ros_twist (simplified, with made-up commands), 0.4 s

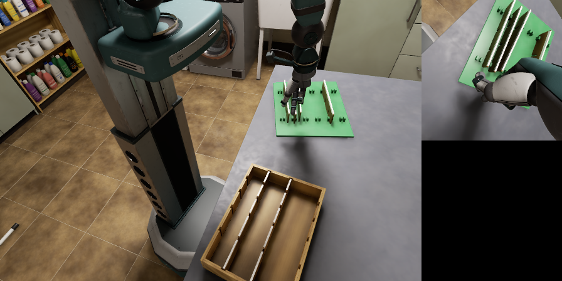R 377 183 122, 17 -55 -82, -9 82 -57, 0, tips 53 65 104, 21 54 125, 5 40 64. Base. Camera 557 -426 671, -45 51 -73, 82 56 -11

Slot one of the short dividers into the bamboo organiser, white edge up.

twist: {linear: {x: -0.035, y: 0.277, z: -0.007}, angular: {x: 0.03, y: 0.02, z: 0.16}}
gripper: {position: 0.000}
thumb: {thumb_x: 0.000, thumb_y: 0.003, thumb_z: -0.002}
index: {index_x: 0.000, index_y: 0.000, index_z: 0.000}
middle: {middle_x: 0.000, middle_y: 0.000, middle_z: 0.000}
cmd_vel: {linear: {x: 0.000, y: 0.000}, angular: {z: 0.000}}
